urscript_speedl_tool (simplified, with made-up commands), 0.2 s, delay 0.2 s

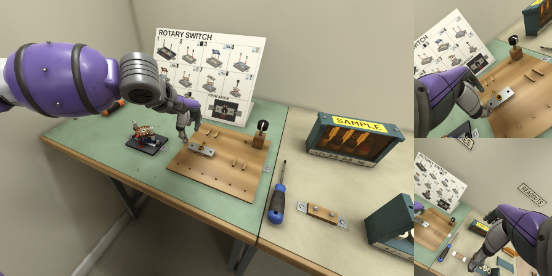R 189 -30 171, 0 100 0, 42 0 91, 96, tips 15 -12 123, 21 106 124, 4 106 125, -13 107 122. L -46 325 383, 4 100 -1, -51 1 -86, 25, tips 15 -19 124, 15 -74 125, 6 -43 74, -10 -40 66. Base. Head 25 42. Camera 395, 0 67 74, 100 0 0

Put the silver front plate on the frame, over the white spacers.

right: speedl(in_tool([0.000, 0.000, 0.000, 0.00, 0.00, 0.00]), a=5)
right: rq_move(0)
right: set_thumb([0.000, 0.000, 0.000])
right: set_index([0.000, 0.000, 0.000])
right: set_middle([0.000, 0.000, 0.000])
right: set_ring([0.000, 0.000, 0.000])
left: speedl(in_tool([0.013, -0.004, 0.039, 0.02, -0.01, -0.04]), a=5)
left: rq_move(189)
left: set_thumb([0.000, 0.000, 0.000])
left: set_index([0.000, 0.000, 0.000])
left: set_middle([0.000, 0.000, 0.000])
left: set_ring([0.000, 0.000, 0.000])
set_base([0.000, 0.000, 0.00])
set_head([0.00, 0.00])
